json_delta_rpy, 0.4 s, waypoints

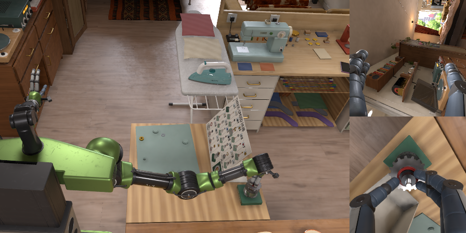R 253 -910 894, -1 0 -100, -86 51 1, 25, tips 0 -23 145, 12 19 146, -12 21 147. L 642 220 1121, 95 0 32, 32 0 -95, 126, tips 0 75 145, 12 -74 147, -12 -74 147. Base. Camera -622 -440 2203, 70 -3 -71, 3 -100 7

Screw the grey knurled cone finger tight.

{"right": {"position": {"x": 0.5, "y": -0.2, "z": 0.5}, "rotation": {"roll": -0.1, "pitch": -0.5, "yaw": 44.1}, "grip": 0.13, "thumb": {"thumb_x": 0.0, "thumb_y": 5.1, "thumb_z": 0.0}, "index": {"index_x": 0.0, "index_y": -4.0, "index_z": 0.0}, "middle": {"middle_x": 0.0, "middle_y": -5.0, "middle_z": 0.0}}, "left": {"position": {"x": 0.0, "y": 0.2, "z": 0.0}, "rotation": {"roll": -0.1, "pitch": 0.0, "yaw": 0.0}}, "base": {"forward": 0.0, "left": -0.1, "turn_left": 0.0}}
